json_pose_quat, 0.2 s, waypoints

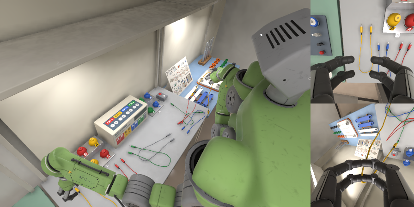R 303 -550 414, 45 -67 -59, 38 74 -56, 0, tips 18 -5 131, 18 4 131, -18 4 129, -18 -5 129. L 535 362 188, 0 0 -100, 0 -100 0, 33, tips 18 25 131, 18 -24 130, -18 -24 130, -18 24 130. Base. Camera 112 393 977, 41 -61 -68, -82 -58 3
{"right": {"position": [0.303, -0.550, 0.414], "rotation": [0.292, 0.098, 0.886, -0.346], "gripper": 0.000, "thumb": [0.018, -0.005, 0.131], "index": [0.018, 0.004, 0.131], "middle": [-0.018, 0.004, 0.129], "ring": [-0.018, -0.005, 0.129]}, "left": {"position": [0.535, 0.362, 0.188], "rotation": [0.000, -1.000, 0.000, 0.001], "gripper": 0.033, "thumb": [0.018, 0.025, 0.131], "index": [0.018, -0.024, 0.130], "middle": [-0.018, -0.024, 0.130], "ring": [-0.018, 0.024, 0.130]}, "base": [0.000, 0.000, 0.000]}

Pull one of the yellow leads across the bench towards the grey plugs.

{"right": {"position": [0.303, -0.550, 0.424], "rotation": [0.299, 0.097, 0.881, -0.353], "thumb": [0.018, 0.015, 0.113], "index": [0.018, -0.026, 0.103], "middle": [-0.018, -0.023, 0.107], "ring": [-0.018, 0.022, 0.105]}, "left": {"index": [0.018, -0.025, 0.131], "middle": [-0.018, -0.025, 0.131], "ring": [-0.018, 0.025, 0.131]}}
